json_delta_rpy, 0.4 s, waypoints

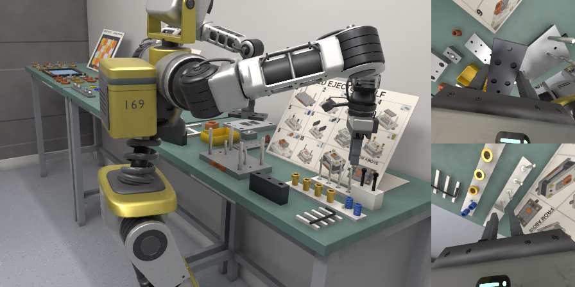R 491 -187 110, 0 0 -100, 53 85 0, 23. L 370 199 144, 1 0 -100, -69 -72 -1, 58. Base. Camera -265 -1011 488, 38 87 -32, 92 -38 4

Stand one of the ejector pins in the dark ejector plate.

{"right": {"position": {"x": -0.2, "y": -0.2, "z": -6.3}, "rotation": {"roll": 0.0, "pitch": -0.2, "yaw": 0.1}}, "left": {"position": {"x": -64.0, "y": -68.7, "z": -1.4}, "rotation": {"roll": 0.1, "pitch": 0.4, "yaw": -26.3}, "grip": 0.42}}
